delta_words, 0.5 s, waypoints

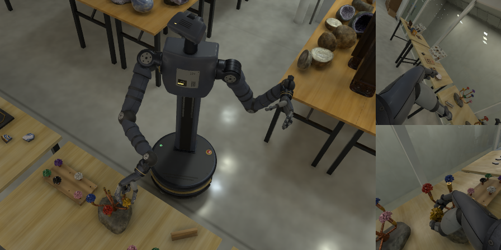R -212 1425 678, 2 62 -79, -100 -4 -5, 34, tips 18 23 124, 25 70 125, 7 73 125, -10 43 56, -22 42 51. L 494 1213 1041, -78 18 -59, -61 -4 79, 96, tips 15 12 123, 21 -106 124, 4 -106 125, -13 -107 122, -28 -104 102. Base. Camera 1618, 4 78 62, 100 -5 0

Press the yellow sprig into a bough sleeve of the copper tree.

R up 6 tipaway 1 tipright 1 close 14t499515496i498492498m499492498r500499500l501498501 L near 2 tipaway 0 B500500500
